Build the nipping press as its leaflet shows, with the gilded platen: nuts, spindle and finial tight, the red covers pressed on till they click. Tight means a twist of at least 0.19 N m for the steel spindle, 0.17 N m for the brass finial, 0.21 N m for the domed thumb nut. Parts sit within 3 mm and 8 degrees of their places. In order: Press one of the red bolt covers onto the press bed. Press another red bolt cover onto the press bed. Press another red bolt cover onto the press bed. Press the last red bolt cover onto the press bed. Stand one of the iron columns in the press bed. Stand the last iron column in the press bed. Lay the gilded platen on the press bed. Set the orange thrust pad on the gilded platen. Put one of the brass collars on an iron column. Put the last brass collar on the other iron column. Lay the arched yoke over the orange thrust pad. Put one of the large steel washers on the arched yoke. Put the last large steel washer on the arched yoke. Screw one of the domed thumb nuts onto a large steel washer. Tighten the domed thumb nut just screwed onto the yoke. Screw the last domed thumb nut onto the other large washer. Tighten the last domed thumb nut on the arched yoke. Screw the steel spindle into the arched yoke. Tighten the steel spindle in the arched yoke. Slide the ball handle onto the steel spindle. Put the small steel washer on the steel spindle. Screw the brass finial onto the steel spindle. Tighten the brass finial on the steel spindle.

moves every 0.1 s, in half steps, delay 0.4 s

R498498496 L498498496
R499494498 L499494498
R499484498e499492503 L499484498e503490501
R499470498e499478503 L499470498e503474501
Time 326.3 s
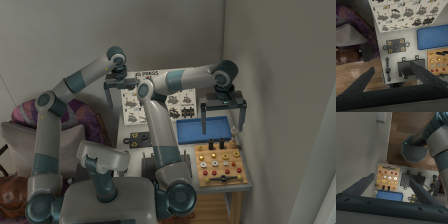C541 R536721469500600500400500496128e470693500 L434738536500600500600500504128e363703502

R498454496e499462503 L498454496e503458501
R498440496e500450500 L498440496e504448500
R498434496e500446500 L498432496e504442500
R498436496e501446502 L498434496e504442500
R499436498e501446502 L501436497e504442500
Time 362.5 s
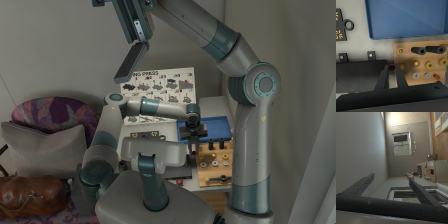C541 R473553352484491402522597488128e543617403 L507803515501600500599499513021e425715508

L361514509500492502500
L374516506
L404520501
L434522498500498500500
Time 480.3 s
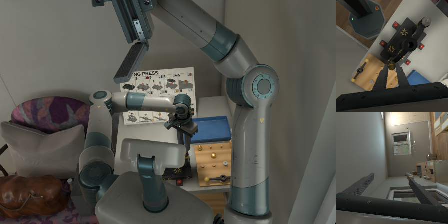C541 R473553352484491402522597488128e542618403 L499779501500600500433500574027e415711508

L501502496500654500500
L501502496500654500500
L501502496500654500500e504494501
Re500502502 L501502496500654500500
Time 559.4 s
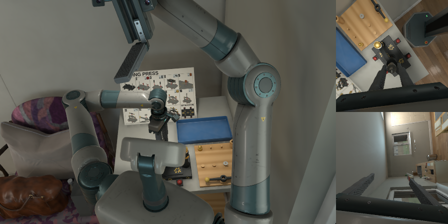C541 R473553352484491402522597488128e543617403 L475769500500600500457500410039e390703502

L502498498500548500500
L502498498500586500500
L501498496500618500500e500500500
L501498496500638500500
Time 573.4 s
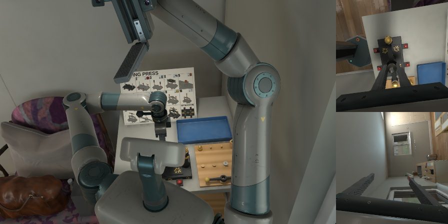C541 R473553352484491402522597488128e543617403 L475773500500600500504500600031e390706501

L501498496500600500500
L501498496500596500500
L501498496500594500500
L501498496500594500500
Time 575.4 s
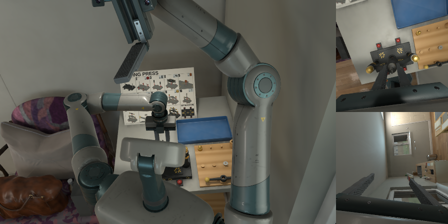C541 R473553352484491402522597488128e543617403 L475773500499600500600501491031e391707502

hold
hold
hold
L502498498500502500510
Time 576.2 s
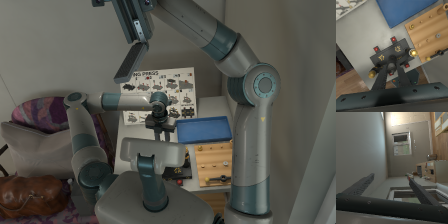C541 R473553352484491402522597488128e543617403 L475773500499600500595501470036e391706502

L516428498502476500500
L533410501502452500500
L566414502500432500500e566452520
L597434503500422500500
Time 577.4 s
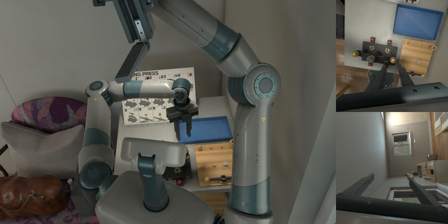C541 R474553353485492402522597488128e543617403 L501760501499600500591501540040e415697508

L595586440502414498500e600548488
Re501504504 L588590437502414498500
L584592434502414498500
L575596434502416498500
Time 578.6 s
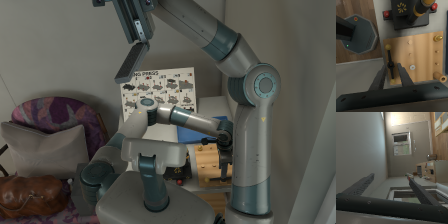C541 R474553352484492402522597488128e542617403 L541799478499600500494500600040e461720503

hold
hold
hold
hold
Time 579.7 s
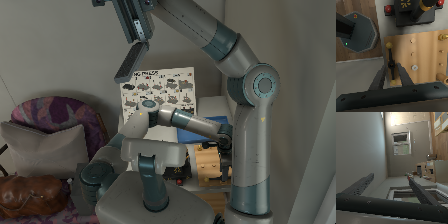C541 R473553352484491402522597488128e542617403 L542802477500600500493500600040e462722502

L502520498
hold
hold
L500502498
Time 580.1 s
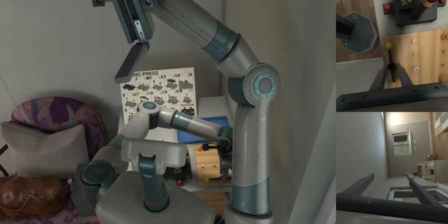C541 R473553352484491402522597488128e542617403 L542806477500600500494500600037e462724502

hold
hold
hold
L500498498500500500463
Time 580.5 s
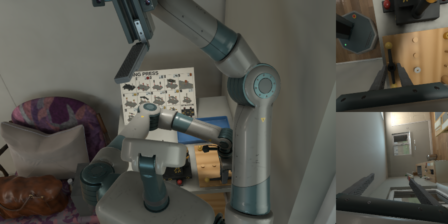C541 R473553352484491402522597488128e542617403 L542808477500600500494500600037e463726501

hold
hold
hold
L500494498
L500478498
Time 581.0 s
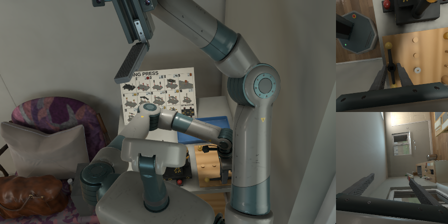C541 R473553352484491402522597488128e542617403 L542808477500600500494500600036e463726501

L496454499
L480426504
L459402511
L435392519
L415394525500498502500
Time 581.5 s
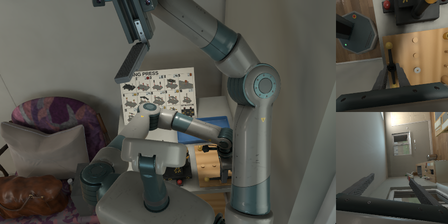C541 R474553352484491402522597488128e542617403 L542806477500600500494500600028e462724502

L402400530
L395406534
L391410535
L387414536
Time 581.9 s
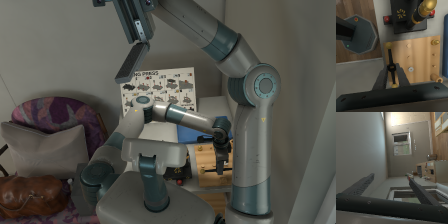C541 R474553352484491402522597488128e542617403 L536793480500600500494500600028e457718504

L383418537e378452505
L381422537e370450498
L380426539
L377430538500498500500
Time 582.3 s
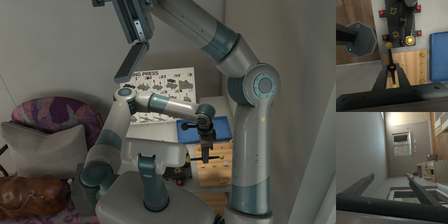C541 R473553352484491402522597488128e542617403 L519778485500600500493500600028e440709508

L376434540
L376444540
L385464536
L402486530
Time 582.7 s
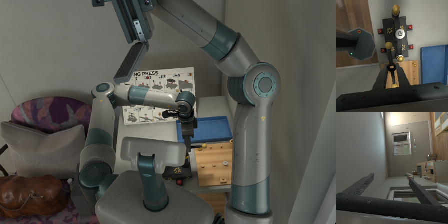C541 R473553353484491402522597488128e543617403 L500766492500600500493500600028e420701508

L435510519
L465526510
L488524503
L498514498500500502500
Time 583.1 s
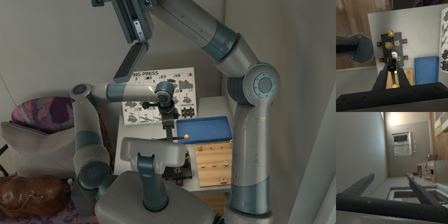C541 R473553352484491402522597488128e543617403 L481759499501600500492500600028e399698504

hold
hold
hold
hold
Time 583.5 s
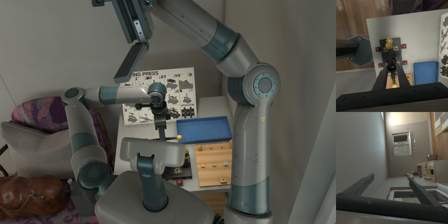C541 R473553353484491402522597488128e543617403 L475762501500600500492500600028e391700502

L501500496
L501504496500502500500
L501506496
L501508496
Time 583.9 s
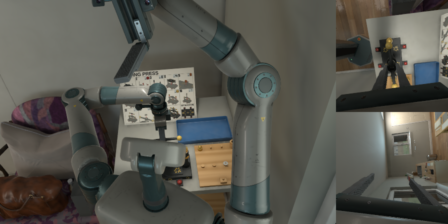C541 R473553352484491402522597488128e543617403 L475763501500600500492500600028e391700502

L501508496
L501506496
hold
L502500498
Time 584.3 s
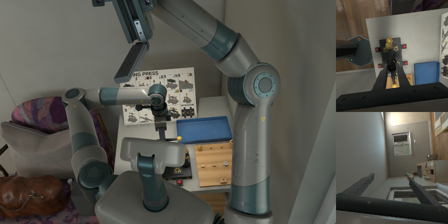C541 R473553353484491402522597488128e543617403 L475764501500600500493500600028e391701502

hold
hold
hold
L499506496500502500500
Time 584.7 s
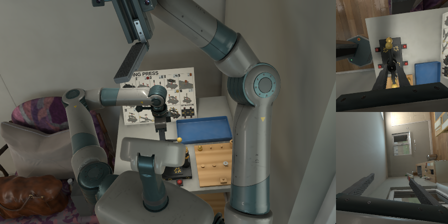C541 R473553352484491402522597488128e543617403 L475765500500600500493500600028e391702502

L499514496
L499518496e496502499
L502514498e498504500
Le498502498
hold
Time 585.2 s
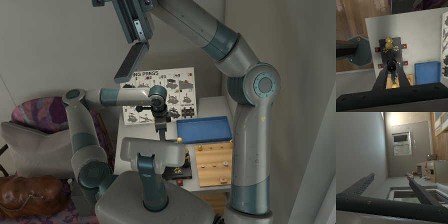C541 R473553352484491402522597488128e543617403 L475766500500600500493500600028e391702502

hold
hold
L501500496500500500510
L501500496500500500509
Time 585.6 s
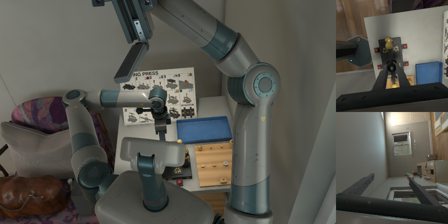C541 R473553352485491402522597488128e543617403 L475768500500600500494500600028e391703502

L502496498
L503478497
L512460497500502500500
L540446497500512500500
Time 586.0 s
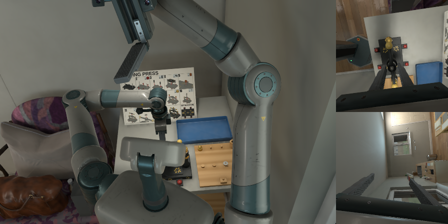C541 R473553352484491402522597488128e543617403 L475769500500600500494500600038e391703502

L575446497500520500500
L608468498500528500500e611478530
L629494498500532500500
L639522497502534500500
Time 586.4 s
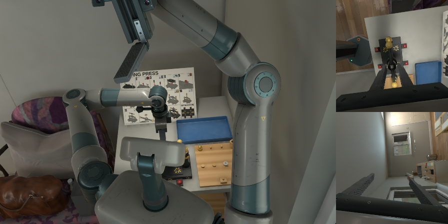C541 R473553352484491402522597488128e543617403 L477764501500600500496500600037e393701502

L639538497502534500500
L637552498502534500500
L633562497502534498500
L631572497502534498500
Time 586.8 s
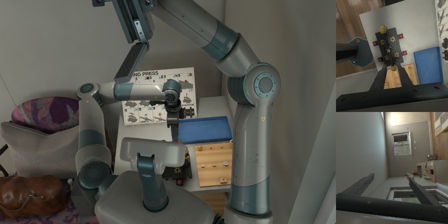C541 R474553352484491402521597488128e543617403 L492761501500600499510501600037e406698506

L626578496502536498500
L622586497502536498500
L618592498502536498500
L610600498502534500500
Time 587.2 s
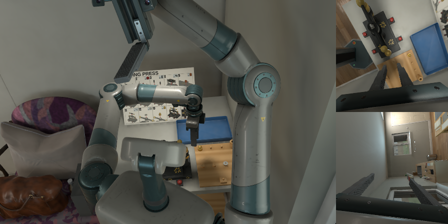C541 R473553352485492402522597488128e543617403 L514769501500600499528501596037e428702509

L600604500502534500500
L584608498502528498500
L563604498502522498500
L541588499502514498500
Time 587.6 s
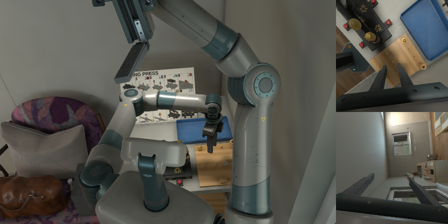C541 R473553352485492402522597488128e543617403 L535785501499600499548501588037e451712506

L522568499
L508542500
hold
L502506498
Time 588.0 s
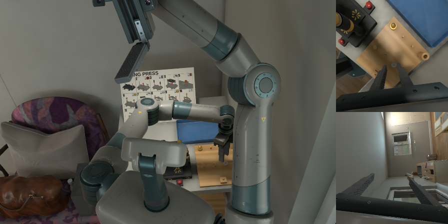C541 R474553352485492402522597488128e542617403 L546800501499600499559501581037e462720503

hold
hold
hold
L500506498502500500495
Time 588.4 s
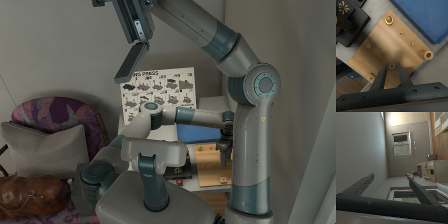C541 R473553352484492402522597488128e543617403 L548807501500600500561500579037e465724501

L499512496
L499514496
L500512498500500500500
L500508498
hold
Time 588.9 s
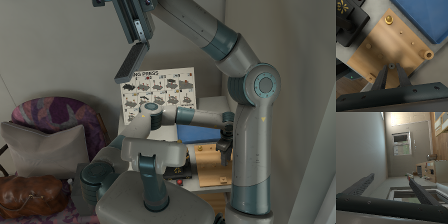C541 R473553352484491402522597488128e543617403 L548807501500600500561500579032e465725501

hold
hold
hold
L500498498500500500468
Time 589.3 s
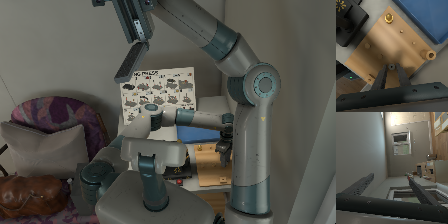C541 R473553352484491402522597488128e543617403 L548810501500600500561500579032e465726500

hold
hold
hold
L500486498
L500466498
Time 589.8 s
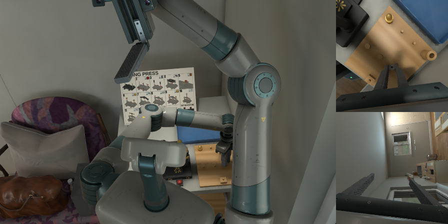C541 R473553352484491402522597488128e543617403 L548810501500600500561500579023e465726500

L493434497
L483404498
L464384496e466428522
L446374496e446426524
L427376496e432426526
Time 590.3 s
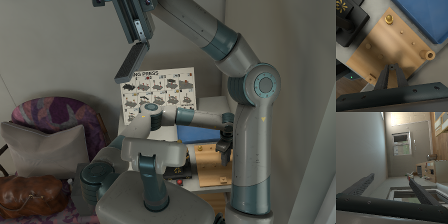C541 R473553352484491402522597488128e543617403 L548807501500600500561500579023e464726501

L411384497
L397394497
L385404497
L376414495
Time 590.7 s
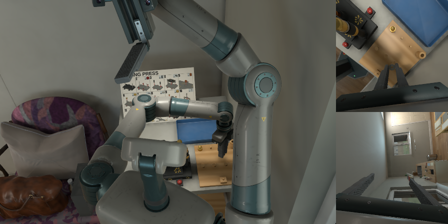C541 R473553352484491402522597488128e543617403 L542790501501600501561499580023e459716504

L370424495
L364434496498498502500
L362442496
L357452495
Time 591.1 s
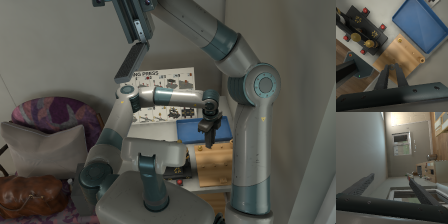C541 R473553352484491402522597488128e543617403 L524771501501600501561499579023e439704508

L355460494
L359470495e363490474
L368480495e374494469
L390494496e397500470
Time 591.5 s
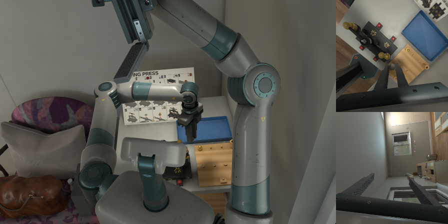C541 R473553352484491402522597488128e543617403 L505763501501600500560499580023e423700509

L421506495e425506476
L452512495
hold
L491504496
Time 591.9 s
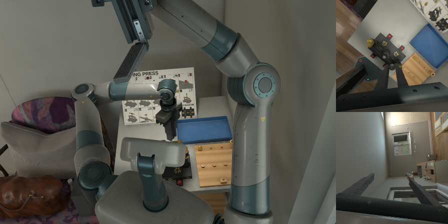C541 R473553352484491402522597488128e543617403 L483758501501600500560499580022e401698505

hold
hold
L500498498
hold
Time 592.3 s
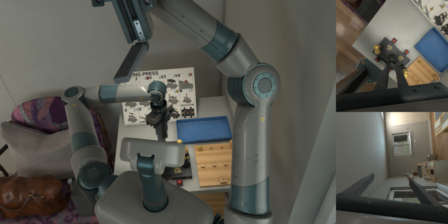C541 R473553352484491402522597488128e543617403 L475760500500600500560500580022e391699502

hold
L502502498
L502506498
L499510496
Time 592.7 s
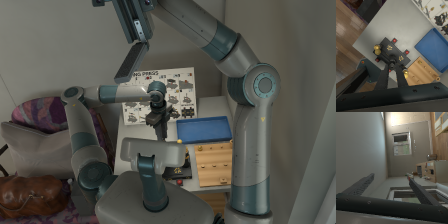C541 R473553352484491402522597488128e543617403 L475760500500600500560500580022e391699501

L499514496
L499518496
L502520498
L502518498
L502512498
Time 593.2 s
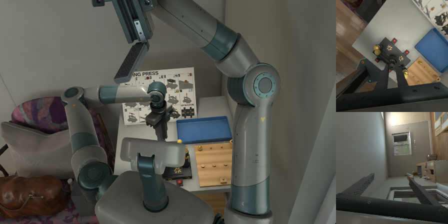C541 R473553352484491402522597488128e543617403 L475761500500600500560500580022e390700501

hold
hold
hold
hold
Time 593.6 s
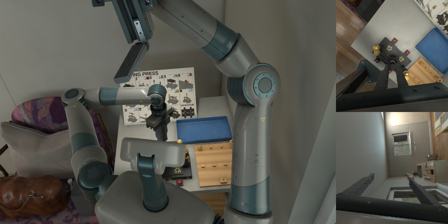C541 R473553352484491402522597488128e543617403 L475764500500600500560500580022e390701502

hold
hold
L501500496
hold
hold
L501500496500500500511
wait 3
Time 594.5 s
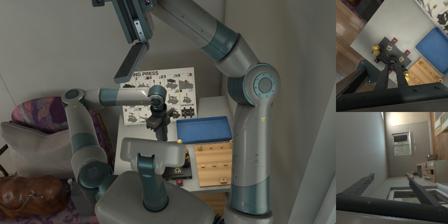C541 R473553352484491402522597488128e543617403 L475765500500600500560500580022e390702502

L502488498
L504472499500496500500
L521458510500482500500
L547454526500458500500
L575466542502434502500
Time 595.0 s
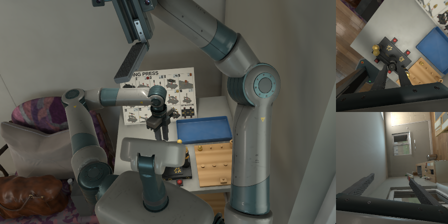C541 R473553352484491402522597488128e543617403 L475765500500600500560500580033e390702502

L596492554500416502500e596486527
L606518562500408500500
L609540564502404500500
L604558563502404500500
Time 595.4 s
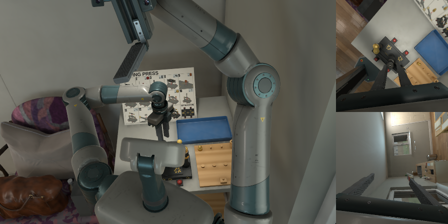C541 R473553352484492402522597488128e543617403 L479760503500600500549500587033e396699504

L597572558504402499500
L592582555504402499500
L585592550504402499500
L578604546502402500500
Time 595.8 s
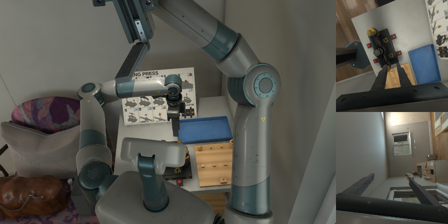C541 R474553353485491402521597488128e543617403 L493762512500600499508501600033e409698507

L568612538502402500500
L554614531504410499500
L538612522504426499500
L523598513504448499500
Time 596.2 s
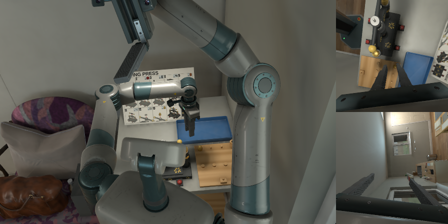C541 R473553352485492402522597488128e543617403 L510776522499600499450500586033e428707509

L513578505502470500500e523542493
L506552501e513524495
hold
hold
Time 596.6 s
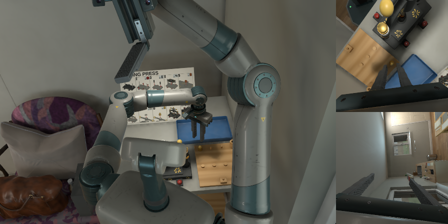C541 R473553353485492402522597488128e543617403 L518791527499600499418500557033e436715508

hold
L500500498502500500500
hold
hold
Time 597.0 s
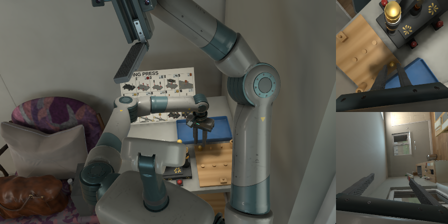C541 R473553352484491402522597488128e543617403 L519802528499600499411500546033e438719507

hold
L499508496
L499520496
L500534498
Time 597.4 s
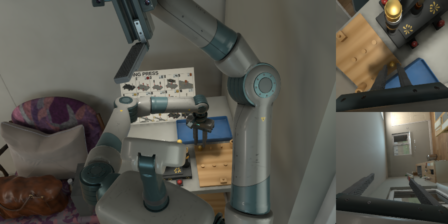C541 R473553352484491402522597488128e543617403 L519802528500600500411500546033e438720507

L500538498
L502536498
L502528498
hold
